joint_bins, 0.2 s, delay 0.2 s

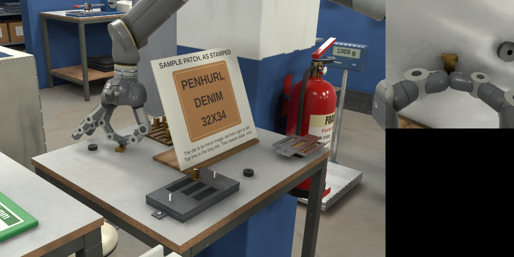R joints 14 64 -16 64 9 65 -45, 722 -234 18, 6 13 -99, 98 -18 3, 0, tips 0 -12 158, 30 119 162, 0 8 160, -30 117 163. Torso joints 791. Base. Camera 418 760 446, 11 -93 -35, -99 -12 1

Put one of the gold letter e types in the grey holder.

128 128 128 128 128 128 128 1 128 128 128 128 129 127 128 128 128 128 128 128 128 128 128 128
